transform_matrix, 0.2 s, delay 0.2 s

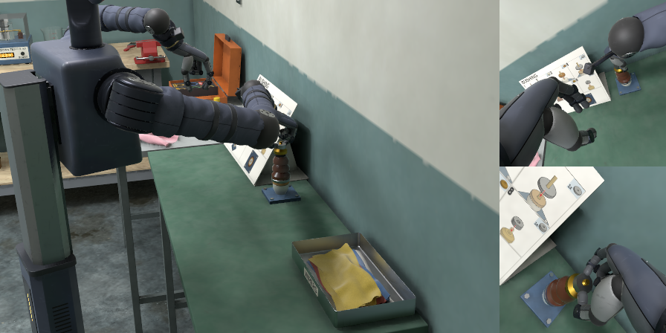R 632 76 163, 0 0 -100, 100 3 0, 15, tips 13 26 107, 17 67 108, 6 46 63, -10 43 56, -22 42 51. L 423 199 363, 0 -5 -100, -100 0 0, 33, tips 16 -22 125, 24 -71 126, 6 -71 126, -10 -40 66, -22 -39 59. Base. Camera -378 -1454 843, 47 80 -37, 86 -51 -2
right matrix: -0.029 1.000 0.003 0.632 1.000 0.029 0.003 0.076 0.003 0.003 -1.000 0.163; gripper: 0.015; thumb: 0.013 0.026 0.107; index: 0.017 0.067 0.108; middle: 0.006 0.046 0.063; ring: -0.010 0.043 0.056; little: -0.022 0.042 0.051
left matrix: 0.004 -1.000 -0.005 0.423 -0.999 -0.004 -0.049 0.199 0.049 0.005 -0.999 0.363; gripper: 0.033; thumb: 0.016 -0.022 0.125; index: 0.024 -0.071 0.126; middle: 0.006 -0.071 0.126; ring: -0.010 -0.040 0.066; little: -0.022 -0.039 0.059
base: 0.000 0.000 0.000

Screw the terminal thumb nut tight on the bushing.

right matrix: 0.030 1.000 0.004 0.632 1.000 -0.030 0.003 0.076 0.003 0.003 -1.000 0.163; gripper: 0.000; thumb: 0.021 0.050 0.095; index: 0.022 0.045 0.095; middle: 0.006 0.045 0.064; ring: -0.011 0.043 0.055; little: -0.021 0.041 0.051
left matrix: 0.004 -1.000 -0.005 0.422 -0.999 -0.004 -0.048 0.198 0.048 0.005 -0.999 0.363; gripper: 0.034; thumb: 0.015 -0.022 0.125; little: -0.021 -0.039 0.059
